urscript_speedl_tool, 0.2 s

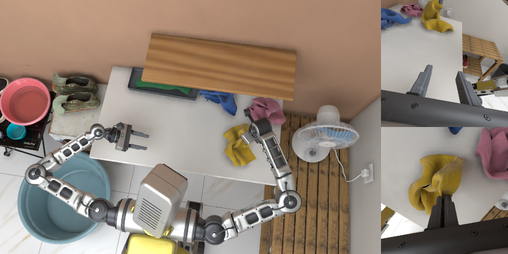R 225 1415 452, -10 99 13, 78 -1 62, 3. L -229 1426 433, 90 42 -10, -11 -1 -99, 45. Base. Camera 2320, -2 94 33, 100 2 0

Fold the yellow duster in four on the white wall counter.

speedl(in_tool([0.086, -0.087, -0.075, 0.12, 0.22, -0.51]), a=5) # right
rq_move(245) # right
speedl(in_tool([-0.013, 0.022, 0.000, -0.03, 0.15, 0.02]), a=5) # left
rq_move(151) # left
set_base([0.000, 0.000, 0.00])
